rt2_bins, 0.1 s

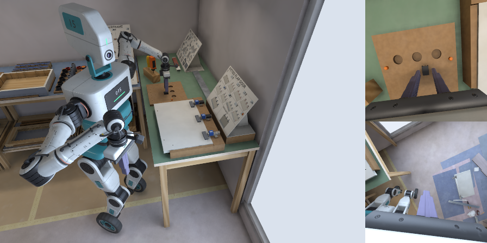R 379 -340 279, 0 0 -100, 0 -100 0, 0. L 116 627 50, 0 0 -100, 55 -84 0, 39. Base. Camera 797 -808 1028, -27 72 -64, 93 36 1

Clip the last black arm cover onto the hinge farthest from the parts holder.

0 128 128 128 128 128 128 255 127 129 121 128 128 127 177 128 128 128
